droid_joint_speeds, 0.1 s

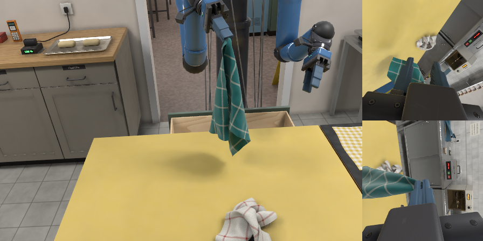R joints -4 31 133 17 -101 -89, 606 -111 1246, 82 35 -45, 45 8 89, 2. L joints 9 -6 135 28 -80 94, 513 182 1026, 75 -35 -56, 66 26 71, 33. Torso joints 680. Base. Camera 1492 -210 1547, -84 -4 -54, -1 100 -7

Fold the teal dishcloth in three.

[-0.18, -0.03, 0.06, 0.07, 0.03, -0.27, 0.97, 0.00, 0.00, 0.00, 0.00, 0.00, 0.00, 0.64, 0.000, 0.000, 0.000, 0.00]
